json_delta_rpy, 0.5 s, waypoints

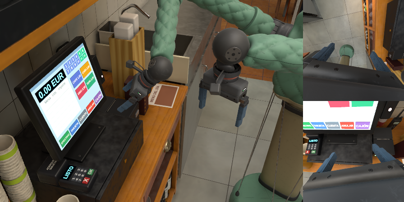R 906 -454 321, 36 -59 -72, -80 -60 9, 110. L 911 -37 481, 0 0 -100, 0 -100 0, 110. Camera 1538 278 1035, -59 -54 -60, -68 74 -1

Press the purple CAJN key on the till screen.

{"right": {"position": {"x": 63.6, "y": -48.1, "z": -37.7}, "rotation": {"roll": -5.2, "pitch": -9.9, "yaw": -11.3}}, "left": {"position": {"x": 0.1, "y": -0.2, "z": 0.3}, "rotation": {"roll": -0.1, "pitch": -0.1, "yaw": 0.0}}}
